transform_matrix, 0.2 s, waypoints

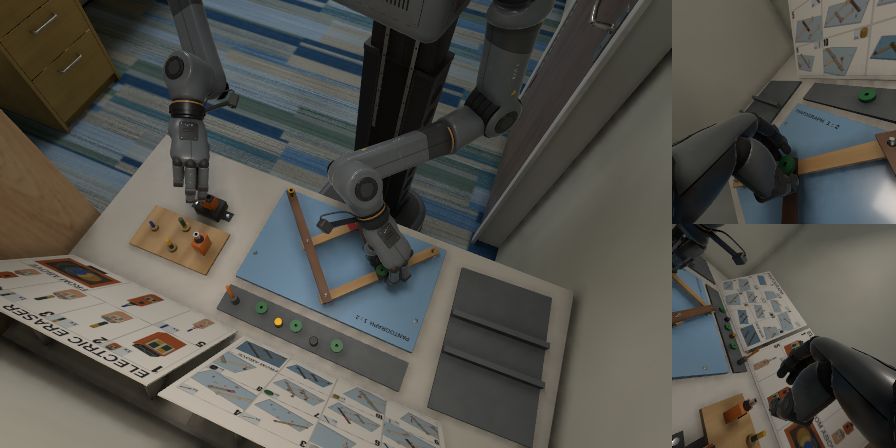R 533 -118 990, 46 11 -88, 58 72 39, 30, tips 17 23 123, 26 70 124, 6 70 124, -13 40 67. L 414 260 879, 0 0 -100, -17 -98 0, 30, tips 17 -24 123, 26 -70 125, 6 -70 125, -13 -40 67. Base. Camera 753 355 1696, -40 -25 -88, -57 82 3
right matrix: -0.672 0.578 0.464 0.533 0.690 0.716 0.107 -0.118 -0.270 0.392 -0.879 0.990; gripper: 0.030; thumb: 0.017 0.023 0.123; index: 0.026 0.070 0.124; middle: 0.006 0.070 0.124; ring: -0.013 0.040 0.067
left matrix: 0.985 -0.173 -0.004 0.414 -0.173 -0.985 0.002 0.260 -0.004 -0.001 -1.000 0.879; gripper: 0.030; thumb: 0.017 -0.024 0.123; index: 0.026 -0.070 0.125; middle: 0.006 -0.070 0.125; ring: -0.013 -0.040 0.067
base: 0.000 0.000 0.000

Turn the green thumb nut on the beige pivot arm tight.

right gripper: 0.031; middle: 0.006 0.071 0.124
left matrix: 0.983 -0.181 -0.008 0.414 -0.181 -0.983 0.010 0.260 -0.010 -0.008 -1.000 0.879; gripper: 0.020; thumb: 0.017 -0.028 0.124; index: 0.026 -0.065 0.125; middle: 0.006 -0.064 0.125
